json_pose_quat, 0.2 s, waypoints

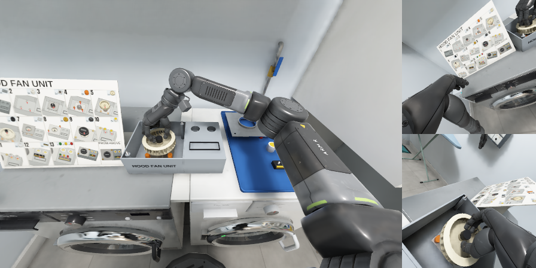R 534 -22 89, 0 -1 -100, 3 100 -1, 26, tips 15 26 125, 24 68 126, 6 67 125, -10 41 65, -21 39 59. L 332 422 204, 0 0 -100, -100 9 0, 96, tips 15 12 123, 21 -106 124, 4 -106 125, -13 -107 122, -28 -104 102. Base. Head -20 35. Camera 143 -29 443, 68 -28 -67, -34 -94 5
{"right": {"position": [0.534, -0.022, 0.089], "rotation": [0.002, -0.016, -1.000, 0.004], "gripper": 0.026, "thumb": [0.015, 0.026, 0.125], "index": [0.024, 0.068, 0.126], "middle": [0.006, 0.067, 0.125], "ring": [-0.010, 0.041, 0.065], "little": [-0.021, 0.039, 0.059]}, "left": {"position": [0.332, 0.422, 0.204], "rotation": [0.000, 0.674, -0.739, 0.000], "gripper": 0.096, "thumb": [0.015, 0.012, 0.123], "index": [0.021, -0.106, 0.124], "middle": [0.004, -0.106, 0.125], "ring": [-0.013, -0.107, 0.122], "little": [-0.028, -0.104, 0.102]}, "base": [0.000, 0.000, 0.000], "head": [-0.350, 0.610]}

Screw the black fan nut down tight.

{"right": {"position": [0.535, -0.020, 0.088], "rotation": [0.000, 0.209, -0.978, 0.000], "gripper": 0.019, "thumb": [0.015, 0.032, 0.125], "index": [0.023, 0.062, 0.126], "middle": [0.007, 0.063, 0.126]}, "left": {"rotation": [0.000, 0.674, -0.739, 0.001]}}
